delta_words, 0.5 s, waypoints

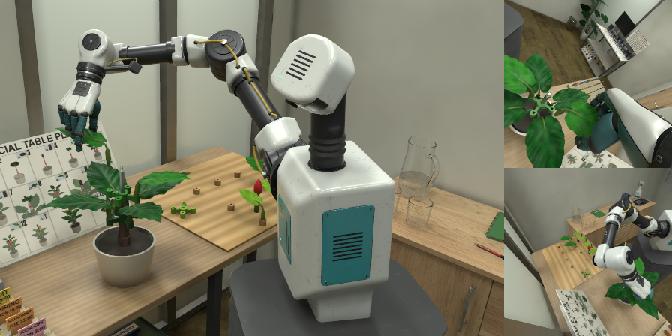R -363 480 1207, -6 100 2, -14 1 -99, 37, tips 15 11 124, 15 81 126, 6 44 65, -10 42 57, -22 41 52. Base. Camera 823, 2 40 92, 100 -6 0

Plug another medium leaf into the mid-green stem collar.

R right 12 down 25 near 29 tipnear 2 ccw 1 tipleft 5 close 15t500506500i500494500m500500500r500500500l500500500 B500500500
